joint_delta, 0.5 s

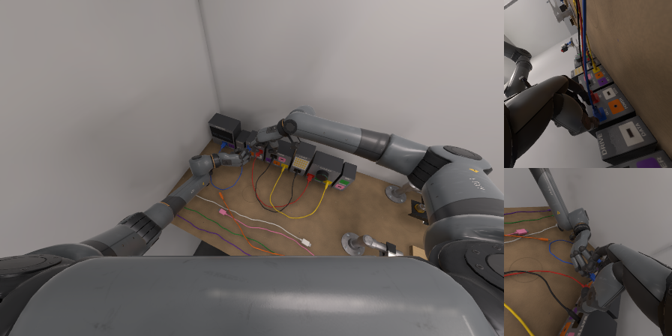R joints 51 50 -65 98 87 -45 -29, 556 -50 979, -1 5 -100, 23 97 5, 21, tips 17 20 108, 26 72 109, 6 44 75, -13 40 67. L joints 20 19 -35 50 -40 52 -23, 611 35 909, 84 -51 -20, 50 86 -10, 17, tips 20 -27 124, 26 -71 124, 6 -49 119, -12 -33 68. Torso joints 807. Base. Head 0 58. Camera 120 0 1547, 53 0 -85, 0 -100 0

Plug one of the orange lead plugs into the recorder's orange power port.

R500499500499501500499492t500505500i499493500m500500500r500500500 L338626542819436416621499t500500500i500503501m500500500r500500500 B500500500
